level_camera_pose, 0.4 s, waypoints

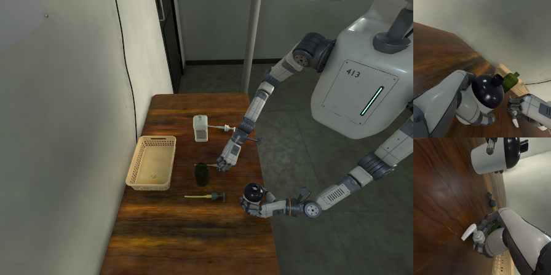R 38 820 520, -58 81 7, -11 0 -99, 25, tips 15 24 125, 24 64 126, 7 63 126, -10 41 66, -21 39 60. L 148 781 358, -63 26 73, 76 3 65, 71, tips 15 -4 124, 21 -90 126, 4 -91 125, -12 -91 122, -28 -91 108. Camera 1592, -3 76 64, 100 3 0
R509705380442581507489500401025t500500500i500500500m500500500r500500500l500500500 L537695340437526573576503565071t500500500i500500500m500500500r500500500l500500500

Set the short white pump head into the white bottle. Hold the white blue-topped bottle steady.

R510705380442582506490500400007t503530490i498488496m499488494r500500495l500500497 L537695340437526573576503565062t500498500i500507500m500508500r500508500l500508502
